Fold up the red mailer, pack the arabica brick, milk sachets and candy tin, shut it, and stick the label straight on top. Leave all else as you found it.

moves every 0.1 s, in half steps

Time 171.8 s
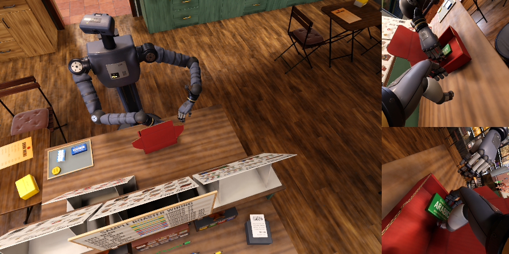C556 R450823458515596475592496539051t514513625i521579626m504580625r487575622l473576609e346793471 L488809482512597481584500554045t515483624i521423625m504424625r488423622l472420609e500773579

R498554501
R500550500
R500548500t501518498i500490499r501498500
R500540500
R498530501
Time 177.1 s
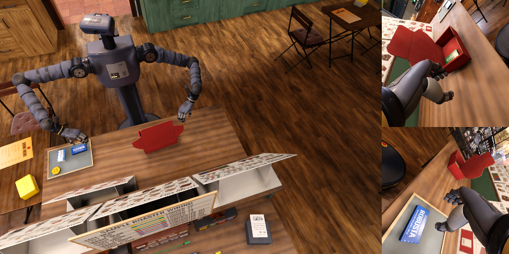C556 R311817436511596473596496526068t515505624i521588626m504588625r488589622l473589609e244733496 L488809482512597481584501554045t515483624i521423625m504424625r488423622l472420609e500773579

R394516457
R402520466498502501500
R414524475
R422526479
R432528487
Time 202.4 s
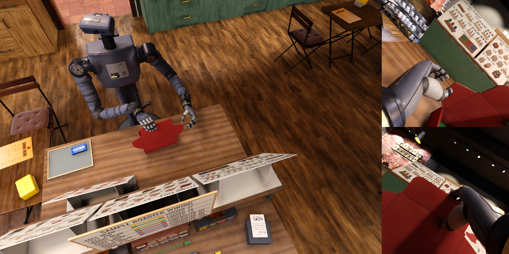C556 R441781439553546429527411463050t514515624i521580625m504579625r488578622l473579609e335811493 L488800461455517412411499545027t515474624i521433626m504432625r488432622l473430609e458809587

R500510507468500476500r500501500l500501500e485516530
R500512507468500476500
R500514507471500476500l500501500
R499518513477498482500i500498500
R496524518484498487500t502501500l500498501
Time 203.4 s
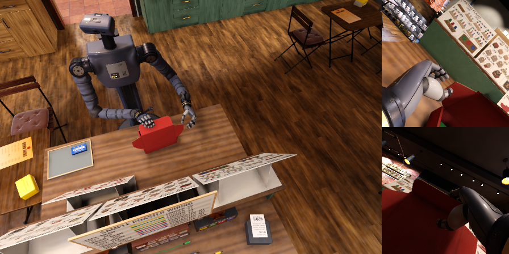C556 R437789448559520422513402485050t516514624i521580625m504579625r487580622l473582609e326815499 L488800461455517412411499545027t515474624i521433626m504432625r488432622l473430609e457809587

R477524506522502514500i500497500l500495501
R482522506528500519500
R488524501532500521500
R493528497533502523500i500492500l499500500
R495532493532502524500i500491500m500495499r500498500l500502500
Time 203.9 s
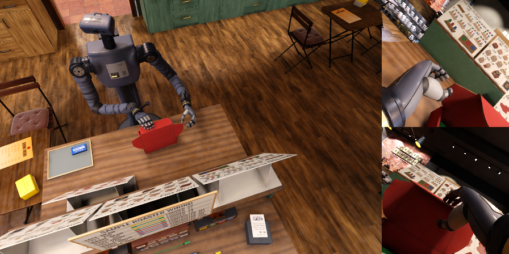C556 R434794451554545429527411464055t515514624i522583626m504584626r488582622l473578610e325817510 L488799462455517412411499545027t515474624i521433626m504432625r488432622l473430609e457809587

R497524492522500517500i499491499m500493499r500497500l500503500
R496518498i499491499m499489499r500495499
R490512514502502499500m499487499
R481496535495502493500m500490499r500498500
R463476548501502494500i500501500m500491499r500501500e471506532
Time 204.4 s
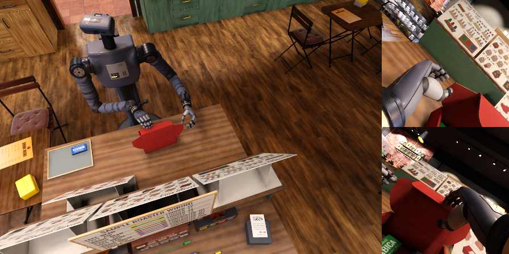C556 R431795456552551431531414459047t515514624i521574625m504578625r488579621l473581610e324818513 L488800461455517412411499545027t515474624i521433626m504432625r488432622l473430609e457810587

R447458547510504497500i500504500e470504526
R438458534519504496500i500505500r500501500e472502522
R439466518527504490500m500499500e472500520
R440482496536502482500m500504500e469498512
R443496474544500472500m500506501e459496497
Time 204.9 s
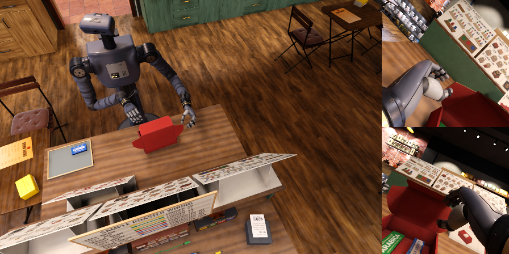C556 R415788461556560444521424439048t515514624i521579625m504575625r487580621l473581610e316818519 L488800461455517412411499545027t515474624i521433626m504432625r488432622l473430609e458809587

R443508457549498465500e447494481
R443512450551498461500e442490477
R443514450551498461500m500501500
R445514450551498461500
R452516446550500460500
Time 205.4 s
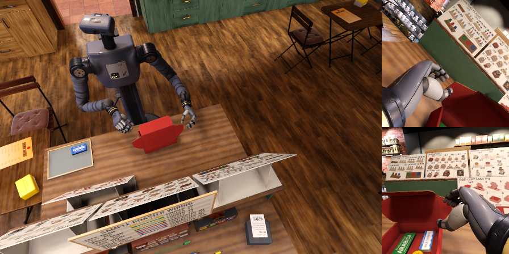C556 R401791449579556473501456410050t515514624i521579625m504579625r487580621l473581610e300816514 L488800461455517412411499545027t515474624i521433626m504432625r488432622l473430609e457809587

R461522442546504458500
R480528433541512454500
R498532428535518453500
R512532430528522456500e561518523
R517528437521522461500e567516521
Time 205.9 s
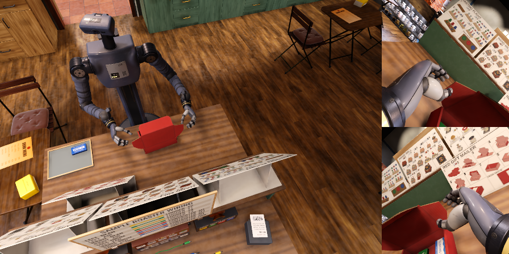C556 R399797433593530478480489403050t515514624i521579625m504579625r487580621l473581610e304817517 L488800461455517412411499545027t515474624i521433626m504432625r488432622l473430609e457810587

R514520454514516471500
R509512471507510483500
R504506488504506492500
hold
R500500500
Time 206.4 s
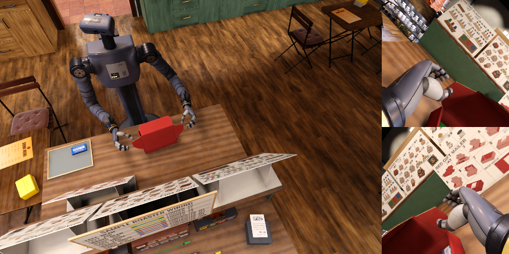C556 R401799426594517471471500404050t515514624i521579625m504579625r487580621l473581610e313818520 L488800461455517412411499545027t515474624i521433626m504432625r488432622l473430609e457809587

hold
R504498502t500504500i500496500m500496500r500496500l500498499 L497500500
R521496505498504501500t500512500i500489500m500488500r500488500l500490499 L479498491499496498500
R539494509500510500500t501505500i500498501m500499500r500494500l500495500e558504523 L463494482499490498500
R544494513500510500500t500501500i500499500m500498500r500498500e558502520 L459492480500488500500
R537496511500508500500t500503500i500496500m500496500r500497500l500496500e545500515 L463494482500490500500e437524466
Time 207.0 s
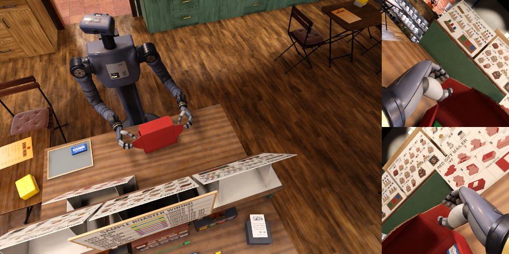C556 R408798427593517466466500406038t515521624i521574625m504574625r487572622l473575609e322819523 L483799458460517410409500540027t515474624i521433626m504432625r488432622l473430609e445815580

R526498506500506500500t500503500i500495500m500495500l500496500e529500506 L474496487500494500500e466510483
R518496504500504500500t500504500m500495500r501500500l500496500e516500501 L484498492e484504492
R510498503t500502500m500499500r500499500l500498500e507500500 L492498496500498500500e495502496
Rt500507498i500497499m500497499l500500499e503500500 Le497500500
Rt500507498i500496499r500499500l500499500
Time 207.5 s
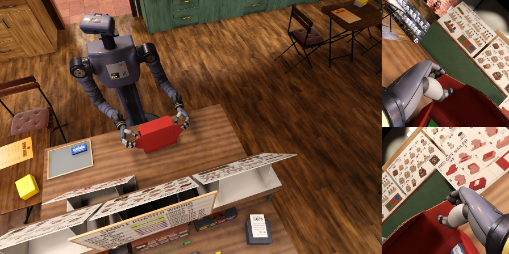C556 R411798428591518463463500407028t515525624i521569625m504568625r488570622l472573609e326819524 L479798456464517408407500537027t515474624i521433626m504432625r488432622l472429609e440817578

Rr500499500
Rt500503500r500499500l500499500 Ll501502500
Rl500499500 Lr500501499e529492516
Rm500499500 Ll501503500e555482530
Rt500495502i500501501m500501501r500498500l500497500 Le564478531
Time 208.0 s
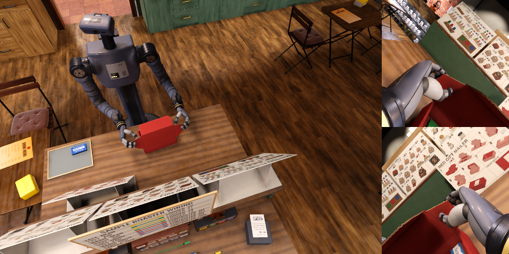C556 R411798428591518463463500407020t515532623i521566625m504566624r488569622l472573609e326819524 L479798456464517408407500537026t515474624i521433626m504432625r488432621l472429609e446815581

Rl501496500 Le561476528
R501500502i500501501l501495500 L497500500l501503500e561474523
Rt500498500 Lr500501500l501503500e555474520
Rl501495500 Ll501504500e553472516
Le551472513
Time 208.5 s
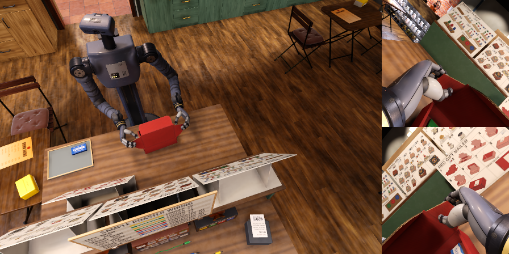C556 R411798428591518463463499407026t515526625i521568626m504567625r488568622l472571609e326819524 L479798456464517408407500537026t515474624i521433626m504432625r488432621l472429609e461808586

Le551470510
Rr500499499 Le550468509
Rl501495500e491500491 Le541474506
Re473500472 Ll502504500
Re460498457
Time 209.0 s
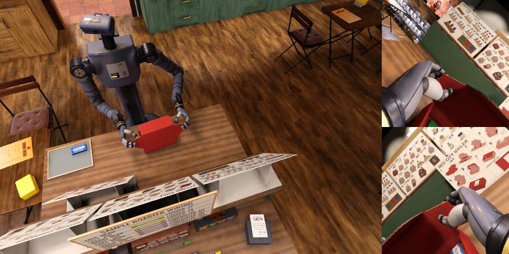C556 R411798428591518463462499407026t515526624i521568626m504567625r488568621l472570609e324819521 L479798456464517408407500537026t515474624i521433626m504432625r488432621l472430609e471802588

Re454494449
Re455492444
R503502505502502499500t500505500i500493500m500495500r500501500l501498500e465490451 L494500499500498503500t500495500i500506500m500505500r500500501l500501500
R504502509502512499500l500499500e494496482 L490500503500490503500r500499500
R508502514502520499500t500505500i500493499m500494500l500499500e521502509 L485500506498480501500t500495500i500506500m500505500l500500499
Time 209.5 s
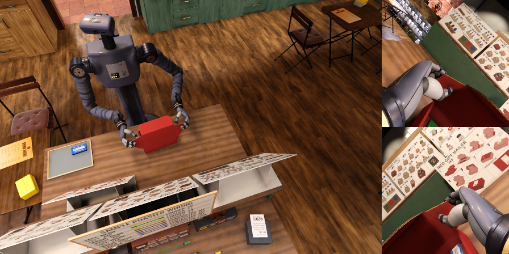C556 R411798428589518459459499409020t515529624i521564626m504564626r488568621l473570610e315817511 L479798457467518407406500534020t515471624i521436626m504436625r488432622l472429610e468803588

R508502519500524497500t500504500i500499499m500494500e534506517 L483500507498476501500t500496500i500500499m500505500
R508500519500524497500t500504500m500495500l500499500e534504513 L482500506498474501500t500496500m500505500l501501500
R509500516500524497500t500504500m500494500l500499500e531502505 L482500506498476501500t500501500m500505500l501501500
R509500516500522500500t500504500m500499500r500501500l500499500e528500502 L483500504498478501500l501501500
R510500517500520500500t501507498i500495499m500497498e533500511 L483500504500480503500t500492497i500505499m500503498r500501500
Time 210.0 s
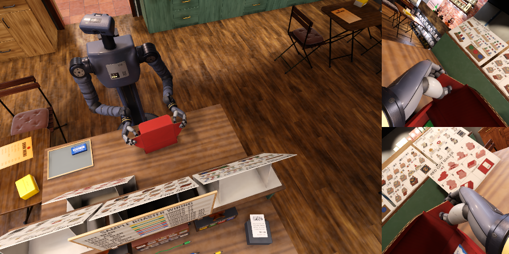C556 R411798431578518440439499420013t515534625i521564626m504559627r488569621l472573610e322818513 L477799459489517402401500512016t515468624i521435625m504440626r487431622l472426609e447814585

R509500516500518497500t502518493i499488496m501493496r500498500 L482500503500482503500t502479493i499511497m500506497r500503499e444514483
R507500510500510497500t503527487i499482494m501489495 L486500500t503469486i499517494m501509495r500504499e471508491
Rt503525488i499483494m501488494r500497499l501497499 Lt503476489i499516495m501510495r500505499l501503500e489504495
Rt502519491i500489496m501487493r500497499l501495499 Lt503482491i500511496m501512494r500505499l501504500
R503500505m501487494 L496500501500498500500t503483492i500509497r501505499
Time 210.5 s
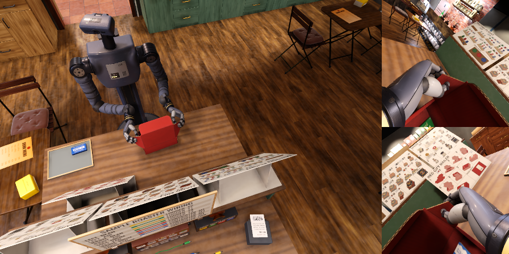C556 R412798433573518434433500426000t515543621i520556623m504558625r488566620l472571609e326818515 L475799459496517402400499504000t515456621i521443623m505442625r487435621l472427609e440816582

R508500514500502500500l500496500 L486500505500496500500l500504500e487502502
R513500522500504500500r500499500l500497500 L475500506500496500500i499509497m500511495l500503500e482502503
R520500525502506499500i499489496m500487494r500499500l500497500e520498508 L468500503498496501500i499510496m500512494r500502500e478502501
R525502521502506499500e522498499 L467500499498496501500l500501500e478504496
R528504519500504500500 L465502493500496500500t502483492i500511496m500512495l500501500e481504491
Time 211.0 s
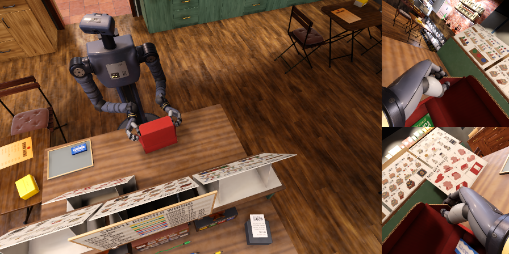C556 R415798437570518431430500428000t516544622i520556623m505556625r488564620l473566609e330818517 L470798460500517401400500500000t516456621i520443623m504443624r488438620l473431609e435816583

R524506517500500500500 L468506493500500500500r500501500e490502497
R515510521502488499500t501520490r500499500l500499500 L475510503500510500500i500510497m500510496l500501500e514492520
R504516527502480499500 L482516515501520502500t502480490r500501500l500501500e533484543
R499522533500480500500 L479522522501520502500e527482552
R498528536503482500500 L477526526500518503500
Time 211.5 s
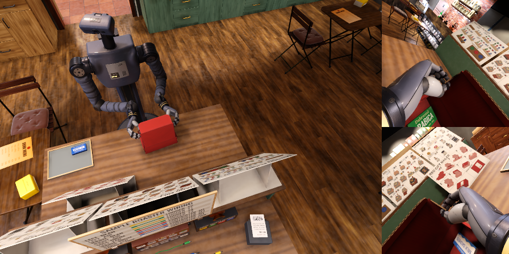C556 R416800443575516436435499424000t516543622i520557624m506558626r488564620l473565609e326818519 L465800464494517402400501506000t516457622i521442624m503441625r488439620l473432609e437814589

R498532536503484500500i500489496m499485493r500499500 L476532525501516502500m501513494r500501500l500501500
R500536534503484500500t503523488i500488495m499488495l500499500 L476534522501516502500
R503540532503484500500 L477538519502516503500t502482491i499513495m501516492r500501500l500501500
R504544529504484502500 L477542516502516503500t503479489i499514495m501512495r500501500l500501500
R504546527506484501500 L480544514504516502500
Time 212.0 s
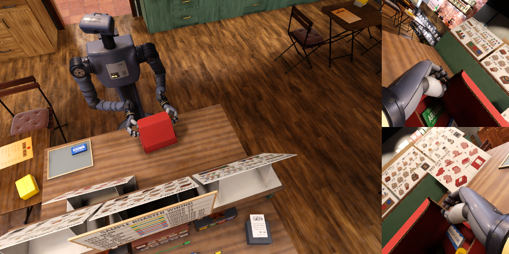C556 R412806450580516442441498419002t515544621i521560624m504562627r488563620l473564609e316819522 L462807471486515402401501514002t514456621i521439624m503438626r488440620l473433609e434810600

R506546523506482501500 L480544509505516504500
R507544517506482501500 L482544506505516504500
R508540514507484503500e473496490 L485540503504514502500e513490515
R509528509t504521489i498482494r500499500 L486528498502512503500
hold
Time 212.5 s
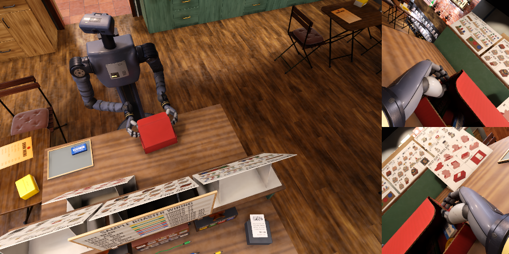C556 R411813454583516447446499416005t515544621i522563625m504564628r488562620l473564609e310818523 L460814475480515403402501520005t514456621i522437625m503436627r488441620l473434609e430808604

hold
hold
R510506500t502514494i500488496m500488495 L494508492t504482492i498515495m501515494r500501500l500501500
R506500498t501503499i500497499m500497499 L498502494t503488495i499512496m501513495
R504496495t500499500i500501500m500501500r500501500l500501500 L502500496t502492498i499509498m501512496r499500500
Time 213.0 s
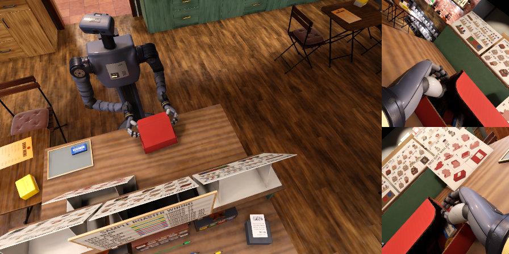C556 R411813454584517448448499415007t515542622i521563625m504565628r488562620l473564609e309818523 L460814475479516403402500521005t515457621i522438625m504436627r488441621l473435609e431807604

R501492494t500498500i500503500m500503500r500503500l500503500 L506496498t502495498i499507498m500510496
R499494496t500498500i500504500m500504500r500505500l500504500 Lt501496499i499505499m500509497
Rt500494500i500506500m500507499r500506500l500506500 L501500502t501497499i499503499m500507497r500499501
R499500498500498500500t500481502i500515500m500512498r500514501l500513500 Lt501498500i500502500m501506498
Rt501469502i500521501m500515498r500516502l499520501
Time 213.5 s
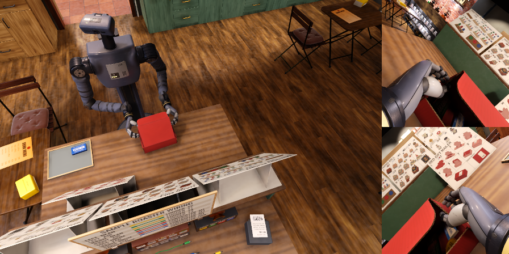C556 R411812454585517451450500413031t515529623i520575625m504575627r488573621l473575609e308818522 L461813475477516404403500523007t515461623i521439625m504439626r487440621l473435609e436806605

Rm500514499r500518501l500517500 Lt500498500i500501500m500504499
R497500502t500485501i500507500m500509499r500510500l500508500 Lt500499500m500503499
R488498514502492506500t500495500
R479496525505482511500l499503499
R473494531506478513500 Li500500499m500502499
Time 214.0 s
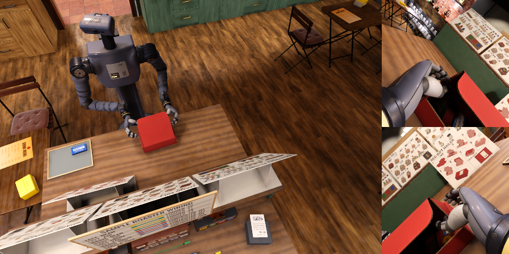C556 R408812457588523458457500410063t515509624i521586625m504586625r488586621l473588610e303817521 L461813475476517404403499524008t515463624i521439625m504439627r487440622l473435609e437806605

R472494530505476511500 Lt499498499
R467490509504462512500t500499500e411462433
R464482487501446512500e386430384
R462476473499440513500e387402362
R466474473502440516500m500499500e405382362
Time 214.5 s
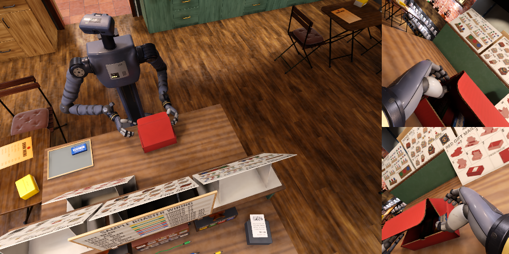C556 R400808459594534498498499400063t515508624i521586625m504586625r488586621l473588610e279803501 L461813475476517404403499524008t515462623i521439624m504439626r487440622l473435609e437806605

R481468477501446522500e438380370 Li500502500
R495462479497452527500e472388385
R514454482494458536500e507404392
R530448484491462543500e540424398
R546444492490464549500e572440400
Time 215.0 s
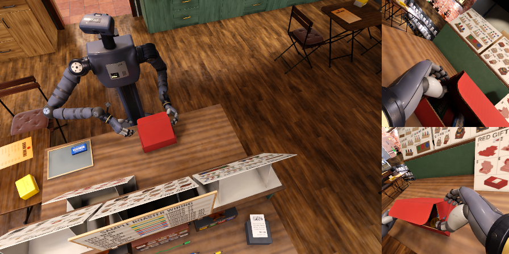C556 R401799456577558528534500406063t515508624i521586625m504586625r488586621l473588610e275777471 L461813475476517404403499524008t515462623i521439625m504439626r487440622l473435609e437806605

R554448501487466551500
R562454512484472550500
R568464520483480549500
R578476533481488545500
R583486542480492544500e665448457
